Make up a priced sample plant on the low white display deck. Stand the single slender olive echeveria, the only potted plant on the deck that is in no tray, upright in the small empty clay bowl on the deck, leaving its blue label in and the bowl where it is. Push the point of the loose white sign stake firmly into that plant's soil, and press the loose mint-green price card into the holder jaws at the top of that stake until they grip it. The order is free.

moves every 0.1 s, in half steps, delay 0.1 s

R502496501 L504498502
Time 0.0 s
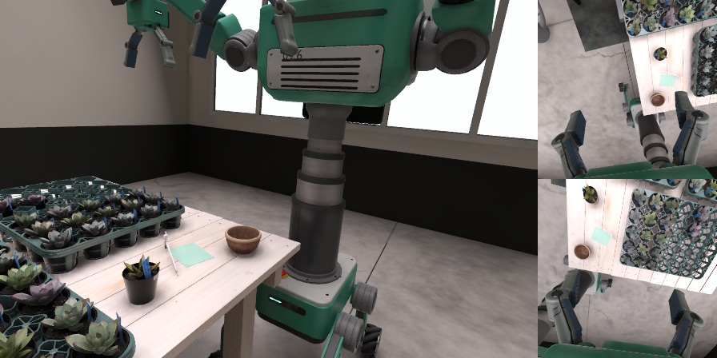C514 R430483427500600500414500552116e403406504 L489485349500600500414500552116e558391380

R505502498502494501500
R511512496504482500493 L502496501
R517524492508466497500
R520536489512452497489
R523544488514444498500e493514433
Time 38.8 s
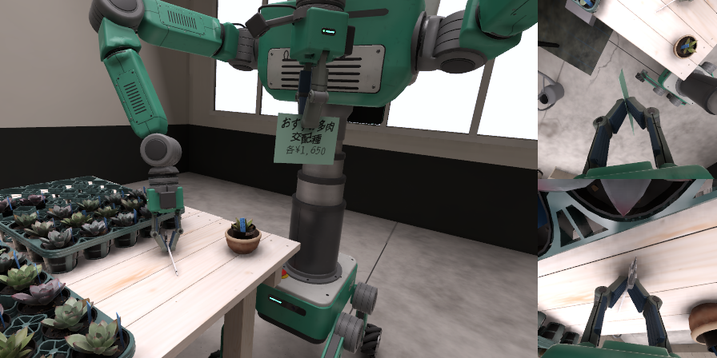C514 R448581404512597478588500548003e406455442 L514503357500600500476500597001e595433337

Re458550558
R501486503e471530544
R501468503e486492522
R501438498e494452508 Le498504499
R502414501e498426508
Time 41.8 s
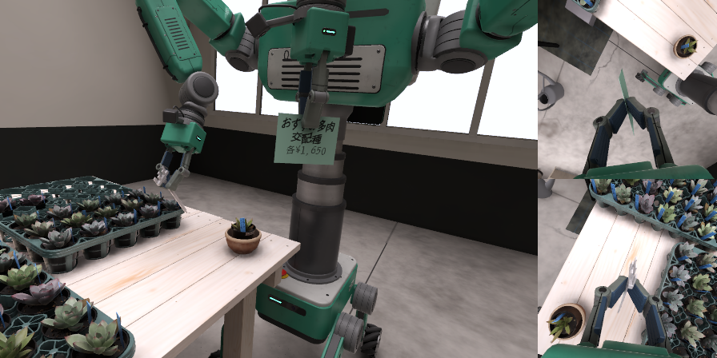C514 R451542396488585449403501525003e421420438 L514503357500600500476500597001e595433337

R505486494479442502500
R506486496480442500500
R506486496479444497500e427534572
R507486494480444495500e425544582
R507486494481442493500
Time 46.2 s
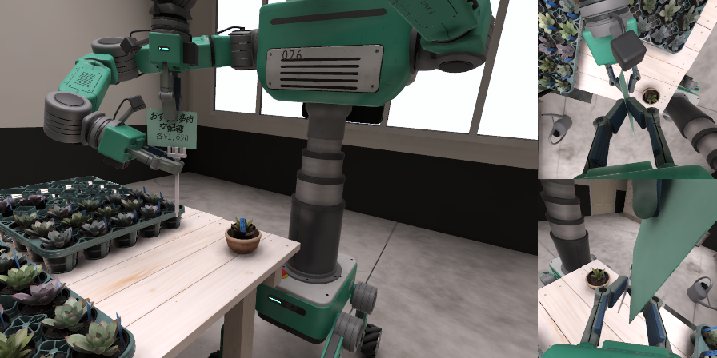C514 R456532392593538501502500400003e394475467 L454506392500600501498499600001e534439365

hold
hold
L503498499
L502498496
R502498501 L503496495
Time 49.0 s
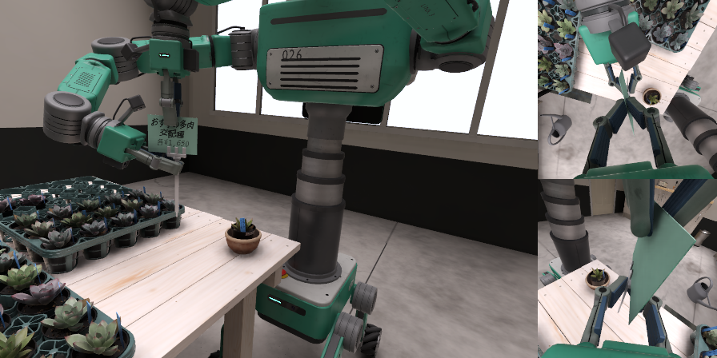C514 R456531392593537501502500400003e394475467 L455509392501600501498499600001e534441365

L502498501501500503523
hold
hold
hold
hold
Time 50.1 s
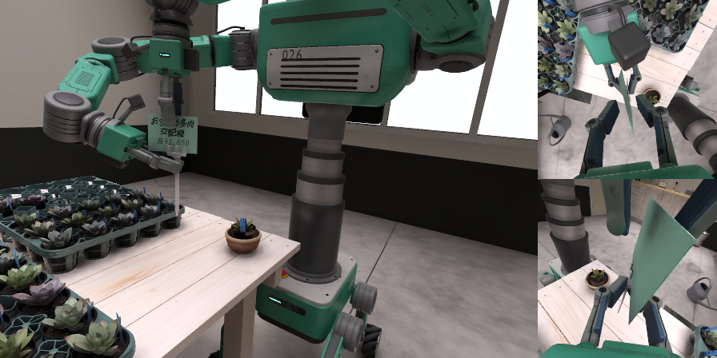C514 R456531392593537501502500400003e394475467 L454508392500600501498499600029e535440365

L522444490500492500500
L540440479500484500500e533470476
L563454463500478500500e552476458
R505496503 L581474453500470500500e567478449
R518496513499500502500 L590486449500466500500e577480447
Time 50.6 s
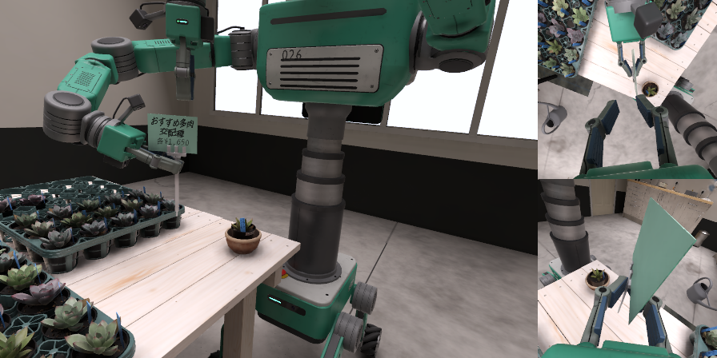C514 R456531392593537501502500400003e394475467 L467496385499600501482499598029e547432356

R536496527 L590488449500466500500e576482454
R559496545500502504500 L587488450501466498500e576486460
R576498559500504504500 L587488450499466497500e578488463
R584496567499504506500 L589488450499466497500e580488469
R587496569 L589488450501466498500e585490473
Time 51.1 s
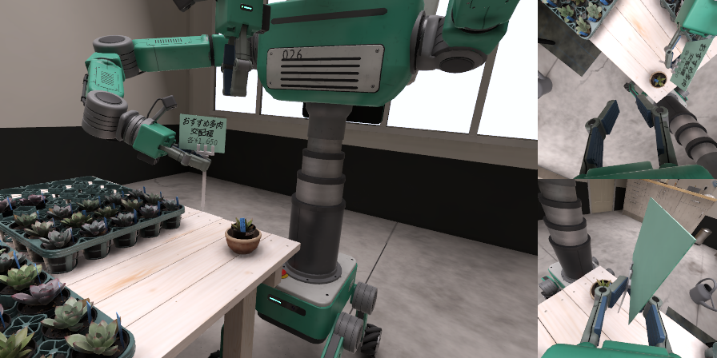C514 R473531405591541499499499400003e391473475 L490493371499600500452500588029e571427344

R588496567498502504500 L587486450501466498500e585492477
R581502563498502504500 L585488449501466498500e586494480
R558524546500502504500 L581488453500470500500e581496487
R534548527 L571490460498474499500e570498492
R515548511 L550492472499480497500e546500497
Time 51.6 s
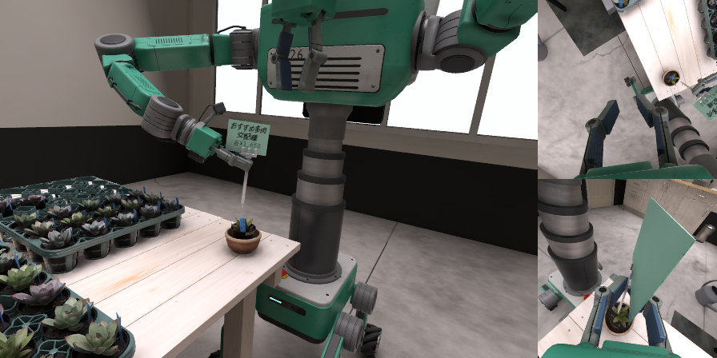C514 R490536418590544498498499400003e391474476 L512491358499600500428499570029e595425340

R503532503 L529494485501488498500
R499514502 L514496493
hold
hold
hold
R502498501
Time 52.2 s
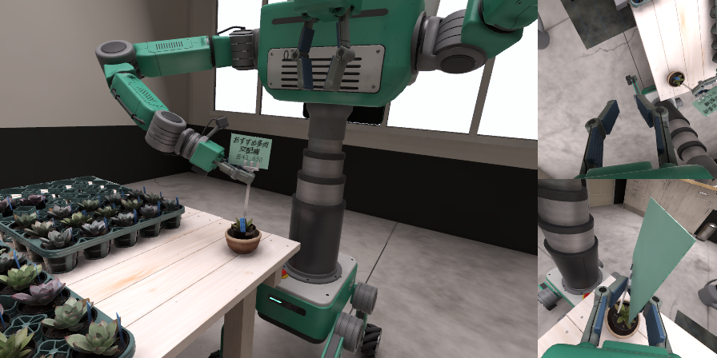C514 R491541419590544498498499400003e392477475 L516490355500600501425500566029e599425340

hold
R502502501
R501504503
R501506503497500501500
R501508503
R502508501500500500500
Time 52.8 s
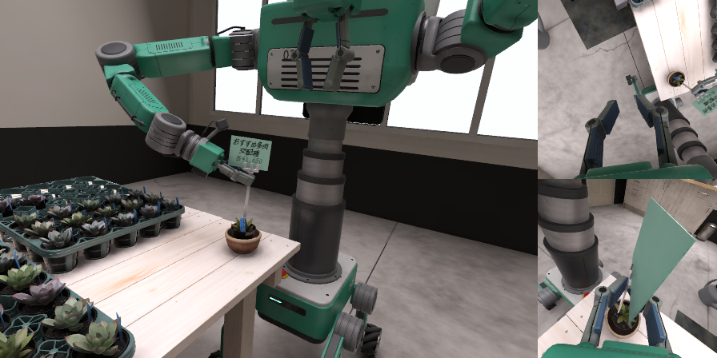C514 R491543419590544497498498400003e392478475 L516490355500600500425500566029e598425340

R502506501
R502504501
R502504501
R502504501
R502504501
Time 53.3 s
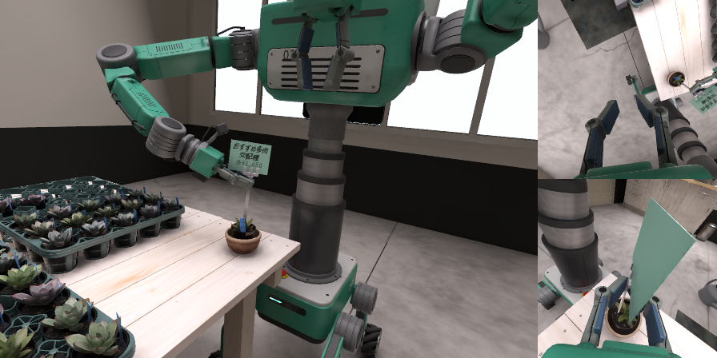C514 R491545419590544497498498400003e392480475 L516490355500600500425500566029e598425340

R502504501
R502504501
R502506501
R502506501
R502506501
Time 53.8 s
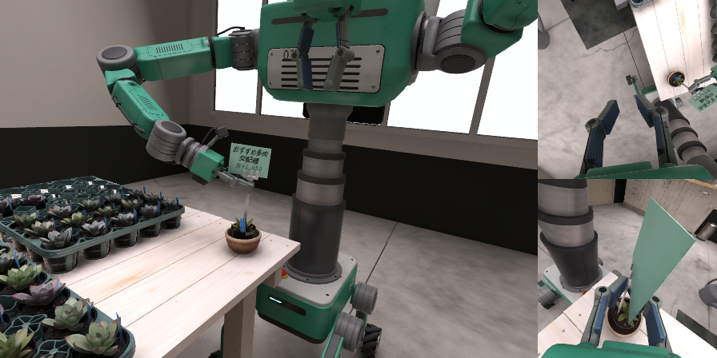C514 R491547419590544497498498400003e393481475 L516490355500600500425500566029e598425340

R502506501
R501508503
R502508501
R502508501
R502506501
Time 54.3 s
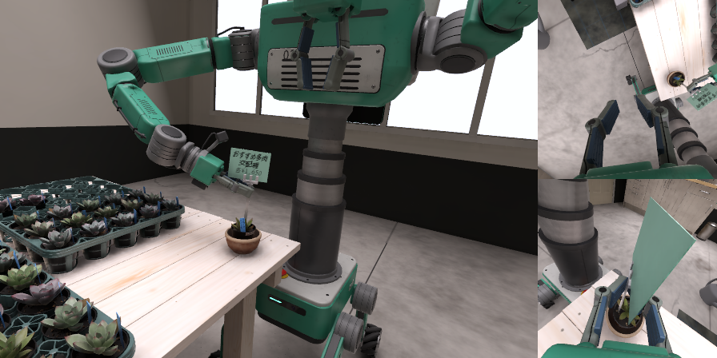C514 R491550419590544497498498400003e393483474 L516490355500600500425500566029e598425340

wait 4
R502500501
hold
R502500501499500502531
hold
hold
hold
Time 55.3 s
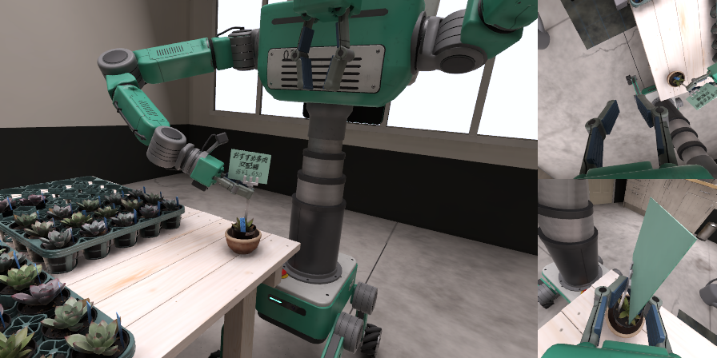C514 R491550419590544497498498400003e393483474 L516490355500600500425500566029e598425340

hold
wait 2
R502496501
hold
hold
R486490502
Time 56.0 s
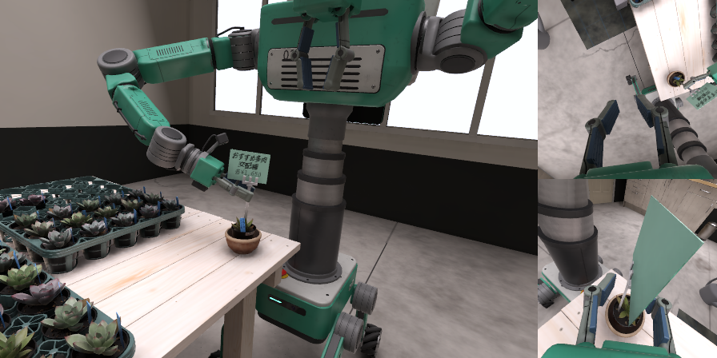C514 R491550419590544497498498400037e393483474 L516490355500600500425500566029e598425340

R468480503
R451472502
R445464501
R440448501
R442432502
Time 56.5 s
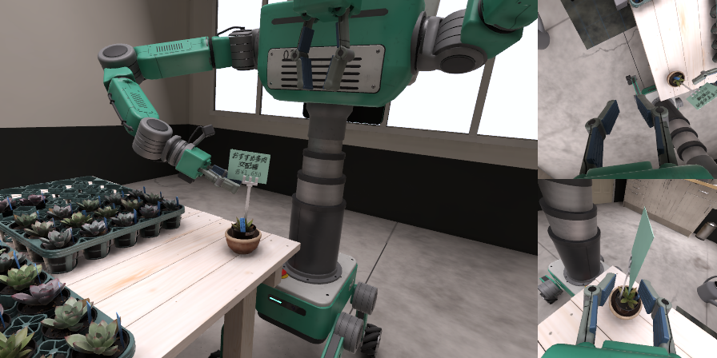C514 R479544419590544497498498400037e390476483 L516490355500600500425500566029e598425340

R448424503
R454426503
R468444503
R481464502
R493482501
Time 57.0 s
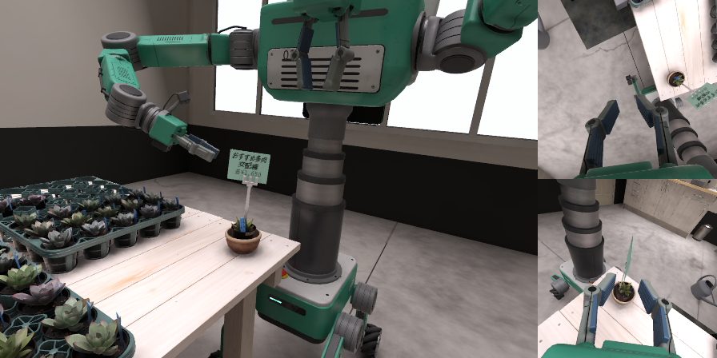C514 R467527420590544497498498400037e387466492 L516490355500600500425500566029e598425340

hold
R503498499
hold
hold
hold
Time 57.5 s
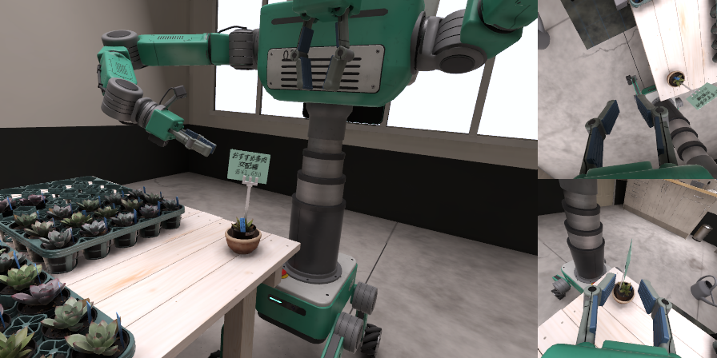C514 R466526420590544497498498400037e387466492 L516490355500600500425500566029e598425340

hold
hold
hold
hold
hold
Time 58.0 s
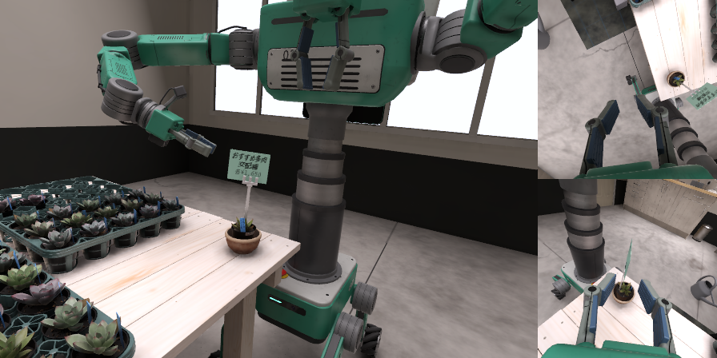C514 R466526420590544497498498400037e387466492 L516490355500600500425500566029e598425340

done
